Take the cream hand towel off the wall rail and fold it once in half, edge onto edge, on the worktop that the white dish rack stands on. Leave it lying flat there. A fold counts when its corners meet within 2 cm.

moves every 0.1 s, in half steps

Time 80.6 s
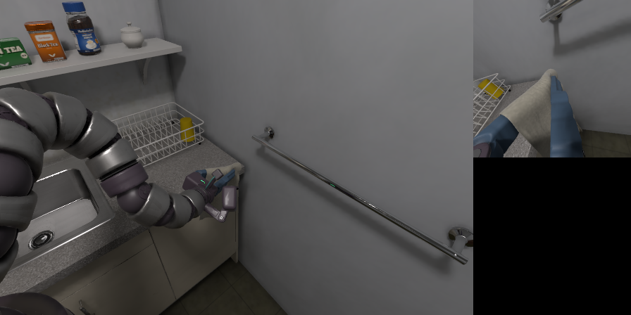C538 R493643407541530586582529450002e428571348

Re485508501
hold
hold
hold
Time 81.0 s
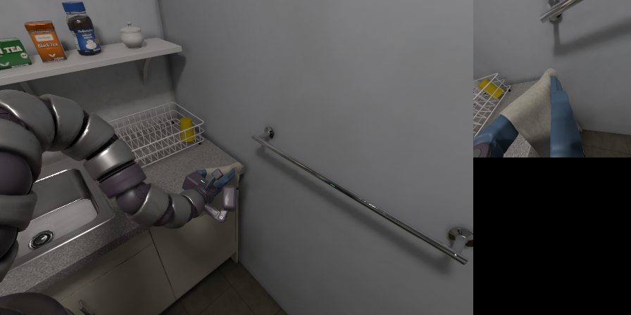C538 R493643406542530586582529450002e426572348

hold
hold
hold
hold
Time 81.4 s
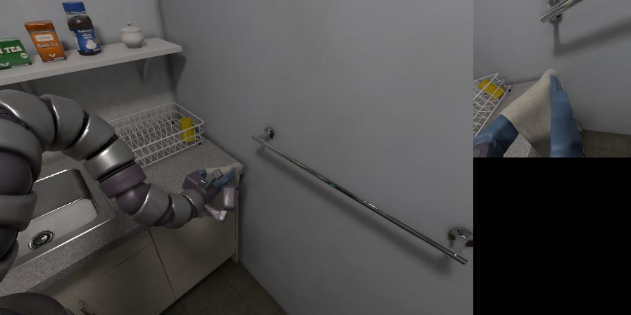C538 R493643406542530586582529450002e426572348

hold
hold
hold
hold
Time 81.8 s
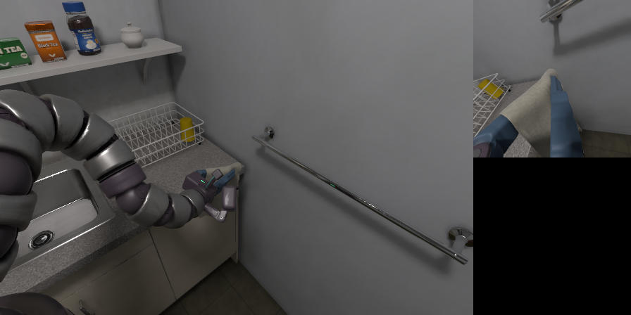C538 R493643406542530586582529450002e426572348

hold
hold
hold
hold
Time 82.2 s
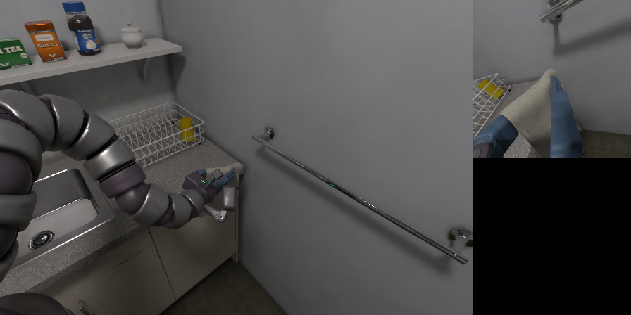C538 R493643406542530586582529450002e426572348

hold
hold
hold
hold
